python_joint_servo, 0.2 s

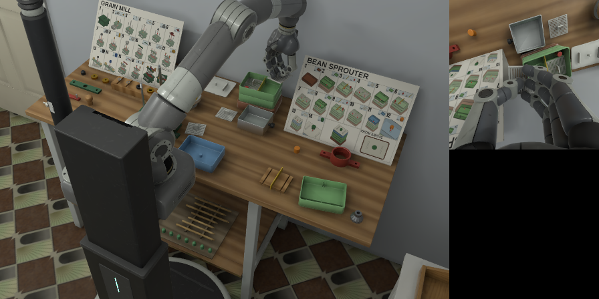R joints 19 49 19 66 -34 79 -99, 746 -96 221, 2 5 -100, 27 96 5, 0, tips 0 -12 175, 30 4 176, 0 11 178, -30 4 177. Torso joints 817. Base. Camera -669 -621 1282, 63 33 -70, 48 -87 2
arm.servo_j([0.335, 0.856, 0.323, 1.147, -0.601, 1.374, -1.719])
arm.gripper.move(0.000)
arm.move_thumb(0.000, -0.012, 0.175)
arm.move_index(0.030, 0.004, 0.176)
arm.move_middle(0.000, 0.011, 0.178)
arm.move_ring(-0.030, 0.004, 0.177)
torso.move(0.817)
base.move(0.000, 0.000, 0.000)

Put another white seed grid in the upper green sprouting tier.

arm.servo_j([0.287, 0.957, 0.354, 1.046, -0.657, 1.386, -1.903])
arm.move_thumb(0.000, -0.008, 0.173)
arm.move_middle(0.000, 0.004, 0.175)
